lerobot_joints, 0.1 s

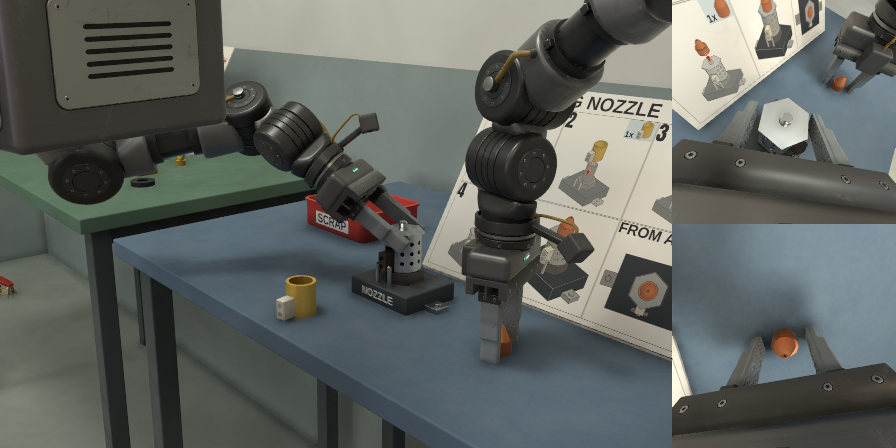R joints 85 30 -124 102 -55 -11 -120, 463 -245 12, 0 0 -100, -99 -17 0, 51. L joints 33 12 -41 92 -55 -29 -138, 528 -62 88, 28 -76 -58, -94 -34 0, 63. Torso joints 845. Base. Camera -269 -645 395, 72 64 -28, 66 -75 -1
{"right_j1.pos": 85.2, "right_j2.pos": 30.0, "right_j3.pos": -124.2, "right_j4.pos": 102.3, "right_j5.pos": -54.7, "right_j6.pos": -11.5, "right_j7.pos": -119.9, "right_grip.pos": 46, "left_j1.pos": 32.9, "left_j2.pos": 11.9, "left_j3.pos": -41.5, "left_j4.pos": 91.8, "left_j5.pos": -54.9, "left_j6.pos": -28.9, "left_j7.pos": -138.1, "left_grip.pos": 57, "t1.pos": 844.6, "forward.pos": 0.0, "left.pos": 0.0, "turn_left.pos": 0.0}

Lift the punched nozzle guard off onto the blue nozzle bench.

{"right_j1.pos": 85.2, "right_j2.pos": 30.0, "right_j3.pos": -124.2, "right_j4.pos": 102.3, "right_j5.pos": -54.7, "right_j6.pos": -11.5, "right_j7.pos": -119.9, "right_grip.pos": 48, "left_j1.pos": 32.9, "left_j2.pos": 11.9, "left_j3.pos": -41.5, "left_j4.pos": 91.7, "left_j5.pos": -54.9, "left_j6.pos": -28.8, "left_j7.pos": -138.1, "left_grip.pos": 20, "t1.pos": 844.6, "forward.pos": 0.1, "left.pos": 0.0, "turn_left.pos": 0.0}
